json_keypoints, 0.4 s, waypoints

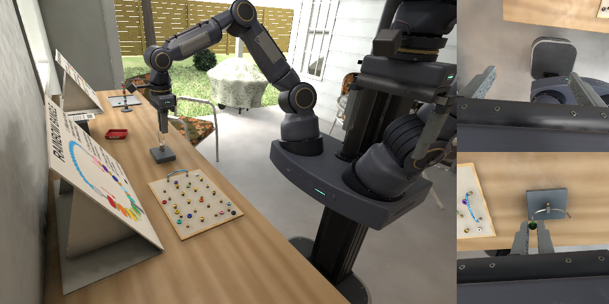R 519 -345 127, 0 0 -100, 0 -100 0, 12. L 341 243 306, 0 0 -100, 0 -100 0, 110. Base. Camera 765 431 466, -49 -74 -47, -85 53 5
{"right": {"points": [519.5, -345.7, 247.0, 519.5, -329.4, 127.0, 519.5, -361.4, 126.9]}, "left": {"points": [341.0, 243.1, 425.5, 340.8, 178.1, 305.5, 340.8, 308.1, 305.5]}, "base": [0.0, 0.0, 0.000]}

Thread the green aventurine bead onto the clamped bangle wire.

{"right": {"points": [518.7, -344.9, 242.2, 518.7, -334.5, 122.2, 518.7, -354.7, 122.1]}, "left": {"points": [340.8, 242.9, 425.5, 340.8, 178.0, 305.4, 340.8, 308.0, 305.6]}, "base": [-0.1, -0.1, 0.000]}
